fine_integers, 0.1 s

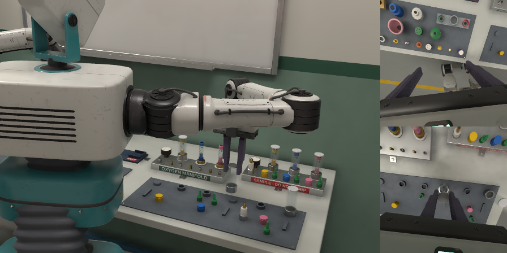R 365 -415 874, 0 0 -100, -33 -94 0, 31. L 366 141 1008, 0 0 -100, 0 -100 0, 128. Base. Camera -821 -373 1435, 94 8 -34, 9 -100 3
36495,-41547,87360,-30938,5272,-33,3107,36566,14142,100806,-31416,-4,-8,12800,0,0,0

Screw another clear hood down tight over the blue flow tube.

39891,-39776,89560,-30955,5259,-16,2521,36615,14148,100778,-31418,-2,2,12800,-9,1,0
